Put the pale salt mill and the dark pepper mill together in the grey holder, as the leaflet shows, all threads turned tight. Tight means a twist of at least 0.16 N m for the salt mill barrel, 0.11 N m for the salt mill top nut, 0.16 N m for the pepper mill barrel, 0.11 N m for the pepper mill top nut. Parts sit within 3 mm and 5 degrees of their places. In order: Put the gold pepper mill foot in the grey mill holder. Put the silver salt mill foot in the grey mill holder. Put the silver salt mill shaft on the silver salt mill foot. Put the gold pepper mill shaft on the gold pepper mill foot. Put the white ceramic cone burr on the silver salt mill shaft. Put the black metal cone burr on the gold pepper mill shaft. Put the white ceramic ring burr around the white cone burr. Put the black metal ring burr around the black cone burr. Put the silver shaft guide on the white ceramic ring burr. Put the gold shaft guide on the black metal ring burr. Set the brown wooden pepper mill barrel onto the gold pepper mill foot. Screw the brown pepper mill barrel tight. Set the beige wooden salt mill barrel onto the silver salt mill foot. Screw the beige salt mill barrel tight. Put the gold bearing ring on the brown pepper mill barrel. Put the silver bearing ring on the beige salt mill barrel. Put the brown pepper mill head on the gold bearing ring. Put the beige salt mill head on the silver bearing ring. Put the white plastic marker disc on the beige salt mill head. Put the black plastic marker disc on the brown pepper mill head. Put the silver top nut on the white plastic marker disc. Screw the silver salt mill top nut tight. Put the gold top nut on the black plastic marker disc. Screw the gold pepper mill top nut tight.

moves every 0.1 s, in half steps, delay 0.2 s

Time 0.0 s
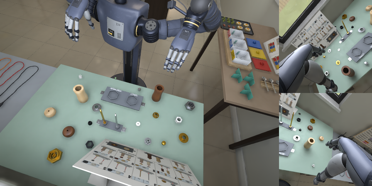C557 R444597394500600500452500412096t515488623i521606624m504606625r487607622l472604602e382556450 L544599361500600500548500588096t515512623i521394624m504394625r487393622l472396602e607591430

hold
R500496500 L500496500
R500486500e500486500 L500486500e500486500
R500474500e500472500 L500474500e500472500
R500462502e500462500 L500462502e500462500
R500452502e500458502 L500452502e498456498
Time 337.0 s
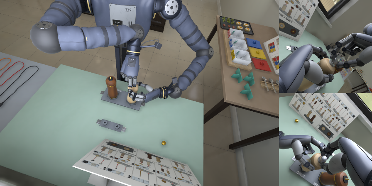C557 R504630350501600500476500403012t515532624i523560625m506558624r490543556l478542550e434571344 L505640350413500549549500587047t515485624i524424625m506423625r490458556l478458551e607623407

R500500500500566502500e542482508
R500500500500526502500
hold
hold
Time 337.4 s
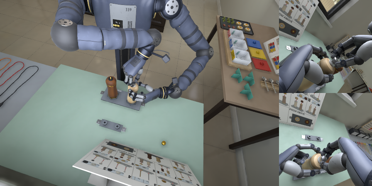C557 R504630350500600499426500433012t515532624i523560625m506558624r490543556l478542550e448569346 L505640349413500549549500587047t515485624i524424625m506423625r490458556l478458551e607623407

R500500500502498498500t503514496i499492497m500495498
Rt501505499i500497499m500498499
R500500500500498500500t500499500i500501500m500501500
R500500500500498500500t500498500i500502500m500502500
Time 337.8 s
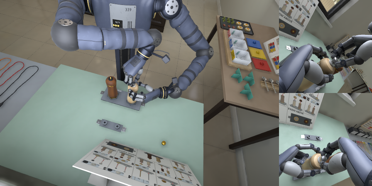C557 R504630350500600500425500434012t515532624i523560625m507558624r490543556l478542550e448569346 L505640350413500549549500587046t515485624i524424625m506423625r490458556l478458551e607623407

R500500500500496500500t500497500i499503500m500503500
R500500500500490500500t500497500i500504500m500504500
R500500500500452500500i500503500
R498500500500412500500t500499500i500502500m500504500r500498502l500499502e450490494
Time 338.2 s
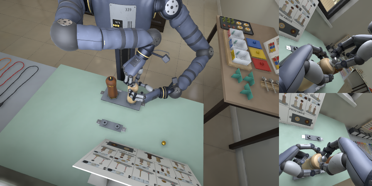C557 R504630350500600500426500432018t514529624i523562625m507561625r490543556l478542550e448569346 L505640350413500549549500587047t515485624i524424625m506423625r490458556l478458551e607623407

R498500500500392500500i500501500r500499504l500499503e426476493
R498500502500388500500i500501500r500498507l501498506
R498500502500388500500r500499506l501499503
R498500500500388500500m500501501r500500504
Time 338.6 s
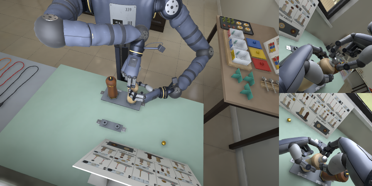C557 R504631350500600500481500402023t514527624i523565625m507565625r490542558l478541553e439566345 L505640350413500549549500587047t515485624i524424625m506423625r490458556l478458551e607623407

R498500500500388500500r500500502l500500502
R498498500500390498500r500500502
R500500500502400498500e414492521
R500500498502410498500r500500502l500500502 Lt501468492r500499500
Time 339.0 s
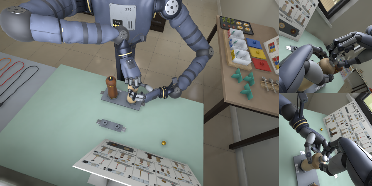C557 R504631351499600500559500419024t514527624i523566625m507566626r490541564l478540556e417563346 L505640350413500549549500587047t515485624i524424625m506423625r490458556l478458551e607623407

R502500498502418498500r500499501
R502498498502428498500
R500498496500434498500
R500498496500436498500l501499501
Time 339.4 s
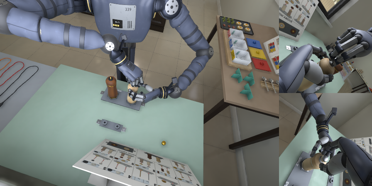C557 R504631351499600500596501472024t514527624i523566625m507567626r490540566l478540559e404560350 L505640350413500549549500587047t514485624i524424625m506423625r490457556l478458551e607623407

R500500498500434500500e498552492
R500500500502428500500
R500500500502424500500
R502500500500412500500
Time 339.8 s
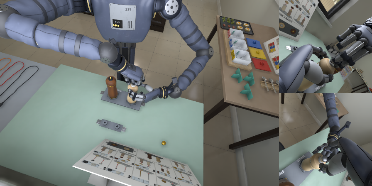C557 R504630350499600499598501520024t514527624i523566625m507567626r490540566l479539560e403564350 L505640350413500549549500587047t514485624i524424625m506423625r490457556l478458551e607623407

R502502500500396500500e568542481
R502502500500388500500
R502500500500388500500e598512485
R502500500500388500500
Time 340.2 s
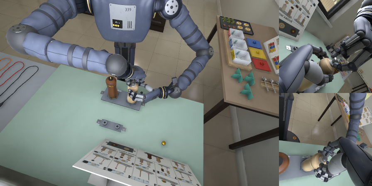C557 R504631350500600500563500577024t514527624i523566625m507566626r490540566l479539560e412576346 L505640350413500549549500587046t514485624i524424625m506423625r490457556l478458551e607623407

R500500500498386500500e602496497
R500502500498386502500
R500500498496386502500e592480507
R500502500496388502500
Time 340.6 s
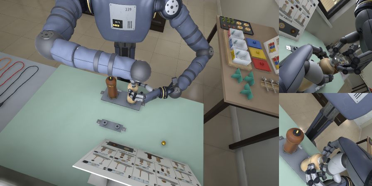C557 R504630350502600501486499599024t514527624i523566625m507566626r490540566l479539560e433579344 L505640350413500549549500587046t514485624i524424625m506423625r490457556l478458551e607623407

R498500498496390502500e562478511
R498500498498424502500
R500500498498468502500
hold
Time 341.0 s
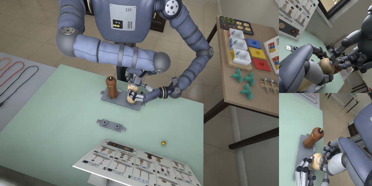C557 R504630351501600501419500559024t514527624i523566625m507566626r490540566l479539560e449575346 L505640350413500549549500587046t514485624i524424625m506423625r490457556l478458551e607623407

R498500498
hold
Rt501502500i500498500m500497500
Rt501505500i500496500m500494500
Ri500496500
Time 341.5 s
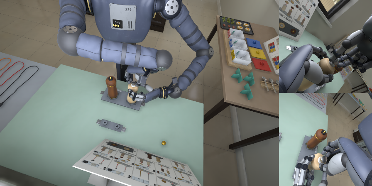C557 R504631350500600500416500554024t514527624i523566625m507566626r490540566l479539560e451574346 L505640350413500549549500587046t514485624i524424625m506423625r490457556l478458551e607623407

R500500500500502500500t500504500i500496500m500494499 Lt503468492
R500500500500504500500t500499500i500496500
Rt500503499i500499500m500498499
R500500500500506500500t501510497i500498499m499496498r500501498l500500498
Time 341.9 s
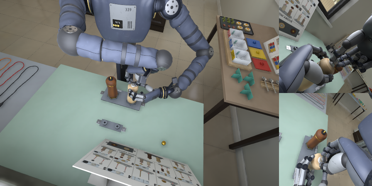C557 R504630350500600500416500554016t515530625i523562625m507561626r490540566l479539560e451574346 L505640350413500549549500587046t514485624i524424625m506423625r490457556l478458551e607623407

R500500500500538500500t502516495i499496498m499494497r500500497e484504496
R500500500500582500500t502517495i499494498m499493497l501500497
R498500498500606500500t501513496r500500497e438512489
R496500500500612500500t501514495m500493497r500500497l501501497
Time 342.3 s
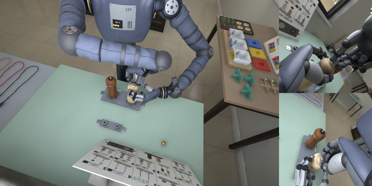C557 R504631350500600500423500564013t515532624i524561625m506560625r490540564l479539558e450575346 L505640350413500549549500587046t515485624i524424625m506423625r490457556l478458551e607623407

R498500500500612500500t502516495i499492497m500492497e410508493
R498500500500614498500r500500497l500500498
R498498500500614498500l500500498e396500503
R498500500500614498500r500501497l500500498
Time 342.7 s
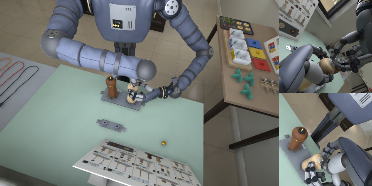C557 R504631350499600499492501600012t515533624i524560625m506559625r490540561l479540555e435577344 L505640350413500549549500587047t515485624i524424625m506423625r490457556l478458551e607623407

R498500500500614498500e398478517
R500500500500612498500l500501498
R500500502500600498500e432442521
R500500502500584498500r499501499e462430518
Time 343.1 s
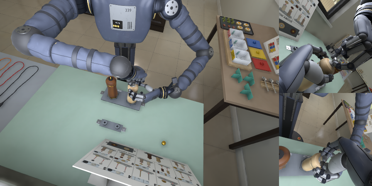C557 R504631350499600499569501573012t515533624i524560625m506559625r491540558l479540553e414576346 L505640350413500549549500587046t515485624i524424625m506423625r490457556l478458551e607623407

R500500500500574498500
R500500500500568498500e496418516
R498500502500564500500t501512496i498494498m500494497r500501499l500501499e506438512
R500500502502560500500t501510497i498495499m500495498e500484504
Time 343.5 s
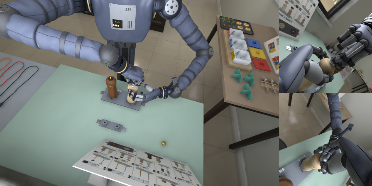C557 R504631350499600500597501522012t515533624i524560625m506559625r490541557l479541551e404562349 L505640350413500549549500587046t515485624i524424625m506423625r490457556l478458551e607623407

R500500502502560500500t501512496i498494498m500494497r500501499e492536494
R500502500500574500500t502514495i498493497m500493497r500501499e494580484
R500500498498590500500t502516495i499492497m500492497e522574480
R500500498500602500500
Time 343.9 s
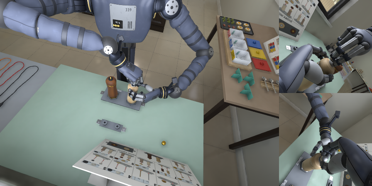C557 R504631351500600500596501471012t515533624i523561625m506560625r490542556l478542551e404558350 L505640350413500549549500587047t515485624i524424625m506423625r490457556l478458551e607623407

R502500500500610500500
R504500500500614502500
R502500500500614502500e622502485
R500500500500612502500e620488495
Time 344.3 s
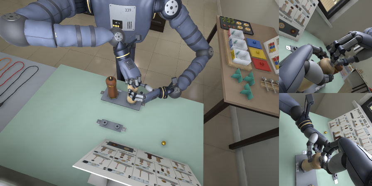C557 R504631350501600501553500415012t515533624i524560625m507559625r490543556l478542550e414569346 L505640350413500549549500587046t515485624i524424625m506423625r490457556l478458551e607624407

R500500500500612502500e606498501
R500500500500614504500
R500500500500614504500e580506509
R498500500500586502500e558486511
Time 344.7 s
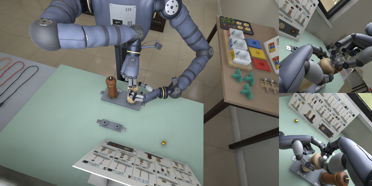C557 R504631350502600500474501403012t515533624i524560625m507559625r490543556l478542550e437569344 L505640350413500549549500587046t515485624i524424625m506423625r490457556l478458551e607623407

R498500500500540502500
R498500502502510502500
hold
Rt502516495m499493497
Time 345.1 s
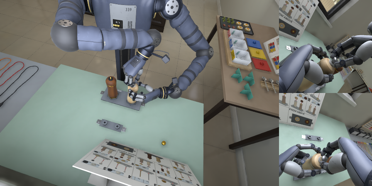C557 R504631350501600499425500434012t515533624i524560624m507559625r490543556l478542550e448570346 L505640349413500549549500587046t515485624i524424625m506423625r490457556l478458551e607623407

Rt501510497i499496499m499496498
Rt501505498i499498499m500498499
Rt500499500i500500499m501500500
R498500500500498500500t500499500i500501500m501501500
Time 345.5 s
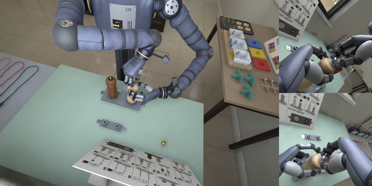C557 R504631350500600500425500434012t515533624i524560625m506559625r490543556l478542550e448570346 L505640350413500549549500587046t515485624i524424625m506423625r490457556l478458551e607623407

Rt500498500i500503500m500503500
R500500500500498500500t500497500i500504500m500504500
R500500500500496500500i500503500
R500500500500468500500i500501500
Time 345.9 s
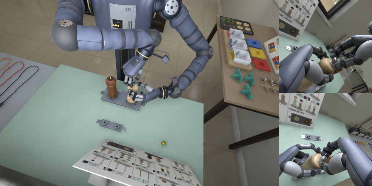C557 R504631350500600500425500434017t515530624i524562624m507561625r490543556l478542550e448570346 L505640350413500549549500587046t515485624i524424625m506423625r490457556l478458551e607623407

R500500500500426500500i500500501m500503500r500499502l500499501e458486494
R498498500500398500500i500501501r500498506l500498505e432490491
R498500502500388500500r500499504l500498504
R498500500500388500500i500501500r500501505l501499506
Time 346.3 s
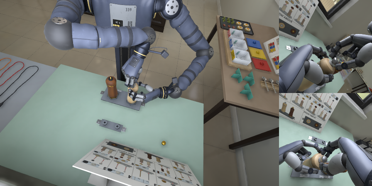C557 R504631350500600500454500411022t515528624i524565625m507565625r490542557l478541551e444568345 L505640350413500549549500587046t515485624i524424625m506423625r490457556l478458551e607623407

R500500500500388500500r500499505e392478505
R500498500500388498500i500501500l501500504
R498498502500388498500r500498503l500500502e392488521
R498498500500394498500r500500502
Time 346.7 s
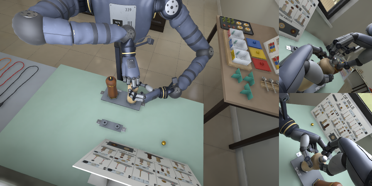C557 R504631350499600500534500406024t515528624i524566625m507566625r490541564l479539557e425564345 L505640350413500549549500587046t515485624i524424625m506423625r490457556l478458551e607623407

R498500500502406500500l500500501
R500500498502416500500e460476518
R502500498502424498500
R502498498502434498500
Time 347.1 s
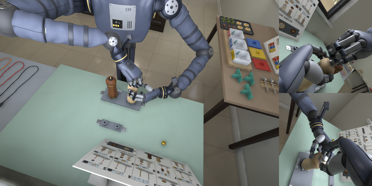C557 R503631351498600500589501454024t515528624i524566625m507566625r490540566l478539559e406562349 L505640350413500549549500587046t515485624i524424625m506423625r490457556l478458551e607623407

R500498496502438498500
R500500496500436498500e492556492
R502500498500428498500e498588488
R500500500500422500500
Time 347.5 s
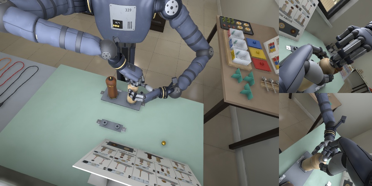C557 R504631350499600500600501501024t515528624i524566625m507566625r490540566l479539560e404559350 L505640350413500549549500587046t515485624i524424625m506423625r490457556l478458551e607624407

R500500500500412500500
R502500500500400500500
R502502500500390500500e584534481
R502500500500386500500
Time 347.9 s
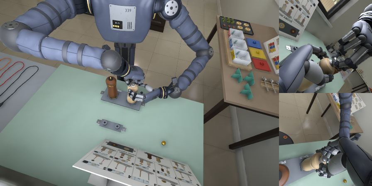C557 R504631350500600500581500558024t515528624i524566625m507566625r490540566l479539560e407575348 L505640350413500549549500587046t515485624i524424625m506423625r490457556l478458551e608624407

R500500500500386502500e604502489
R500502502498386502500
R500500500498388502500e598488501
R500502500498388502500e594480505
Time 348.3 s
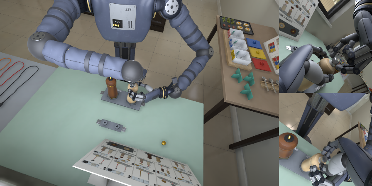C557 R504631350501600500512499599024t515528624i524566625m507566625r490540566l479539560e426580344 L505640350413500549549500587046t515485624i524424625m506423625r490457556l478458551e607623407

R500500498498386502500
R500500498496386502500e568474511
R500500498496412502500e546472508
R498500498496456502500
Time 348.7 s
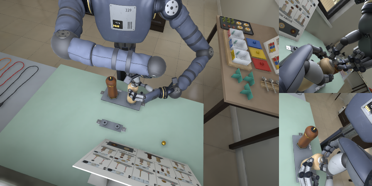C557 R504631351501600501435500576024t515527624i524566625m507566625r490540566l479539560e445578345 L505640350413500549549500587046t515485624i524424625m506423625r490457556l478458551e607624407

hold
hold
hold
hold
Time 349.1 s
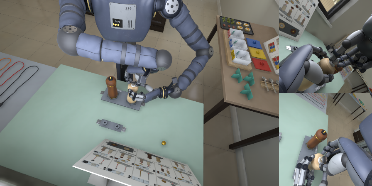C557 R504631350500600500416500554024t515528624i524566625m507566625r490540566l479539560e451574346 L505640350413500549549500587046t515485624i524424625m506423625r490457556l478458551e607623407

Rt500504500i500495500m499495500
R500500500500502500500
Rt500504500i500495500
R500500500500502500500t500499500i500495500m500495500 Lt501468492m501516496
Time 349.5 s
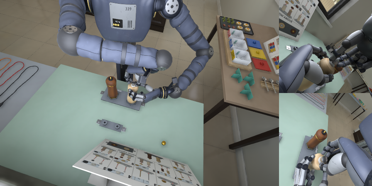C557 R504631350500600500416500554020t515529624i524564625m506564625r490540566l479539560e451574346 L505640350413500549549500587046t515485624i524424625m506423625r490457556l478458551e607623407

R500500500500502500500t500504499i499498499m500499499
R500500500500510500500t501511497i499496498m500496498r500500497l500500498
R500500500500548500500t501513496i499497498l501500497e478506494
R498500500500588500500i499496499m500495498r500500497
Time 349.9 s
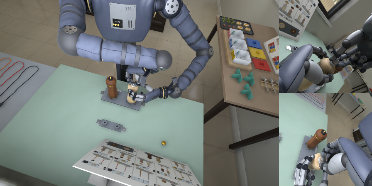C557 R504631350500600500417500556015t515530624i524559625m506561625r490540566l479539560e451574346 L505640350413500549549500587047t515485624i524424625m507423625r490457556l478458551e607623407

R498500500500608500500t501511497i499495499m500494498r500500497l501501497e434510489
R498500500500612498500t502513496i499494498m500493497r500500497
R498498500500614498500t502515496i499493498m500492497r500500497l500500498
R498500500502614498500t503516495r500500497l500500498e398506499
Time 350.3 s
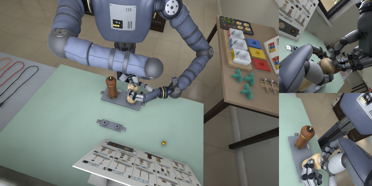C557 R504631350500600499466501594013t514533623i523559625m506561625r490540562l479540556e443576345 L505640350413500549549500587047t515485624i524424625m507423625r490457556l478458551e607623407

R500500500502612498500l500500498
R500500500500612500500t503515495r500501497l500501498e400486511
R500500500500612498500
R500500500500610498500 Lt503468492m499517495
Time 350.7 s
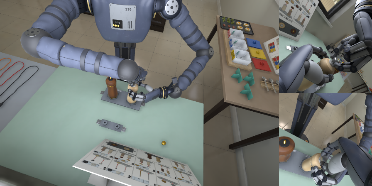C557 R504631350499600500547500588012t515533624i524559625m506561625r490540559l479540553e423578344 L505640350413500549549500587047t515485624i524424625m507423625r490457556l478458551e607623407

R500500500500596498500i498493497r499501499l500501498e440442519
R500500500498582498500
R500500500498574500500e486416516
R500500500500568500500r500501499
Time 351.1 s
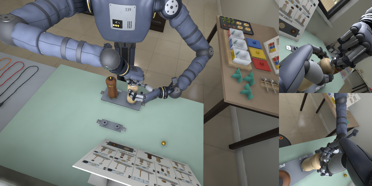C557 R504631350500600500594500533012t515533624i524559625m506561625r490541557l478541552e406570348 L505640349413501549549500587046t515485624i524424625m507423625r490457556l478458551e607623407

R500500502502562500500e506448510
R500500502502560500500e498496502
R500500500500562500500e492546492
R500500498500576500500e500582484
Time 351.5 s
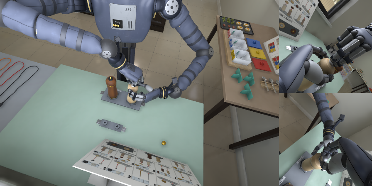C557 R504631350499600500599501485012t515533624i524559625m506561625r490542556l478542551e405555351 L505640350413500549549500587046t515485624i524424625m507423625r490457556l478458551e607623407

R500500498498592500500
R500500498498604500500
R502500500498610500500
R504500500500614500500e610514479
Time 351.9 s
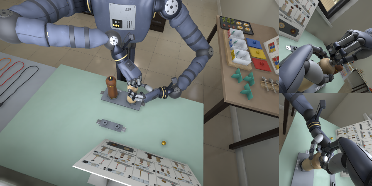C557 R503631350500600500574500432012t515533624i524560625m506561625r490542556l478542551e406567348 L505640350413500549549500587046t515485624i524424625m507423625r490457556l478458551e607623407

R502500498500614500500e616504487
R500500498500612502500e616482497
R500500500500612502500e610486505
R500500500500614502500
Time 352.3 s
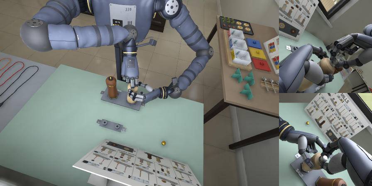C557 R504631350501600500500500400012t515533624i524559625m506560625r490542556l478542551e427570344 L505640350413500549549500587046t515485624i524424625m507423626r490457556l478458551e607623407

R498500500502612502500e572512509
R498500500502576502500e546494508
R498500500500532502500
hold
